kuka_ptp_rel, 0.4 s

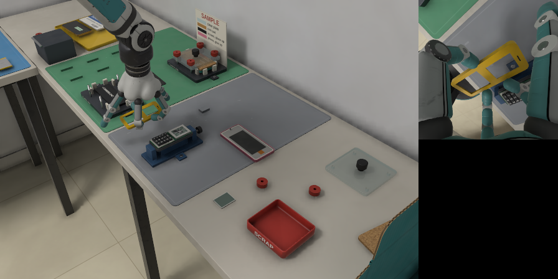R joints -43 46 96 13 35 98, 457 413 77, -5 12 -99, 42 -90 -13, 50, tips 0 -34 135, 96 -31 142, 20 25 133, -21 25 134, -96 -31 142. Torso joints 746. Camera 464 -505 706, 14 77 -62, 98 -21 -3

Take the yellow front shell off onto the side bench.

PTP_REL {A1 -2.00, A2 6.25, A3 -1.46, A4 6.86, A5 -5.18, A6 -4.60}
GRIP(34.9)
SET_thumb({thumb_x 0.0, thumb_y -1.1, thumb_z 1.2})
SET_ring({ring_x 0.3, ring_y 1.4, ring_z -0.6})
